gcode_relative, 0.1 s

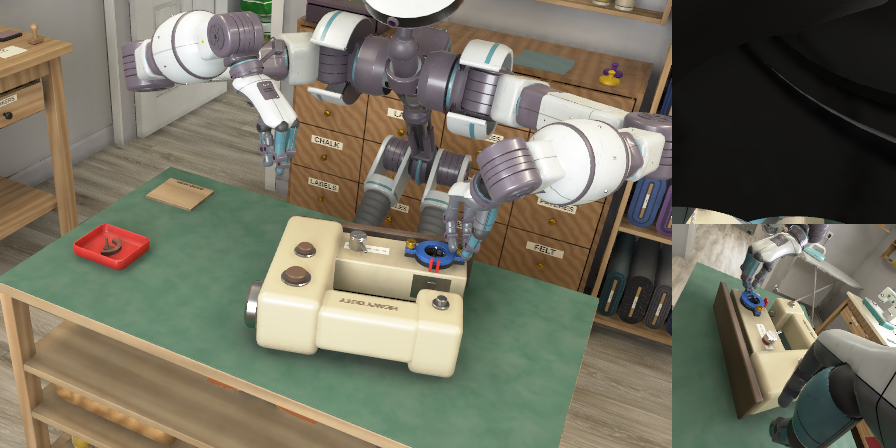R 687 -70 205, 0 -1 -100, 46 89 0, 5, tips 22 40 153, 24 77 155, 9 54 93. L 676 324 138, -1 -3 -100, 76 65 -2, 6, tips 22 -42 153, 34 -68 154, 8 -70 155. Base. Camera 1873 537 874, -80 -31 -52, -41 91 8

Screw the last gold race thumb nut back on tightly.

T2 G91 G1 X0.4 Y-0.5 Z0.1 A-0.3 B0.0 C-6.8 S0.0
